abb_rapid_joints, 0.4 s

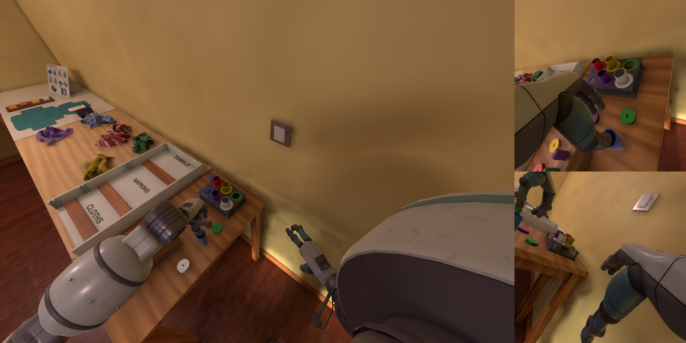R joints -46 -3 14 138 23 -8 -13, 278 -308 72, 57 -10 -82, 80 -14 58, 119, tips 21 -14 152, 30 130 154, 6 130 154. L joints 52 34 -65 122 23 -79 50, 542 -29 120, 0 0 -100, -91 41 0, 50, tips 21 -23 153, 34 -93 154, 9 -93 154. Torso joints 540. Camera 134 -42 742, 61 -37 -70, -52 -85 0
T_ROB_R: MoveAbsJ [-45.6,-2.8,14.3,138.4,23.5,-8.3,-12.7], vmax, fine, tool0;
T_ROB_R: g_MoveTo 119.0;
T_ROB_R: Set_thumb [21.3,-13.7,151.9];
T_ROB_R: Set_index [29.9,129.7,153.6];
T_ROB_R: Set_middle [5.8,130.3,154.5];
T_ROB_L: MoveAbsJ [52.4,33.6,-65.5,122.3,22.6,-79.4,49.8], vmax, fine, tool0;
T_ROB_L: g_MoveTo 49.6;
T_ROB_L: Set_thumb [21.4,-23.2,153.0];
T_ROB_L: Set_index [34.0,-93.2,154.4];
T_ROB_L: Set_middle [9.3,-93.3,154.1];
Set_torso [540.3];

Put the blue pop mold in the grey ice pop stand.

T_ROB_R: MoveAbsJ [-45.5,-2.9,14.3,138.4,23.4,-8.4,-12.8], vmax, fine, tool0;
T_ROB_R: Set_thumb [21.2,-13.5,151.9];
T_ROB_R: Set_index [30.0,129.5,153.6];
T_ROB_R: Set_middle [5.7,130.2,154.5];
T_ROB_L: MoveAbsJ [51.1,36.2,-65.8,124.7,22.4,-78.2,49.7], vmax, fine, tool0;
T_ROB_L: g_MoveTo 49.8;
T_ROB_L: Set_thumb [21.6,-23.2,153.0];
T_ROB_L: Set_index [33.9,-93.3,154.4];
T_ROB_L: Set_middle [9.3,-93.4,154.1];
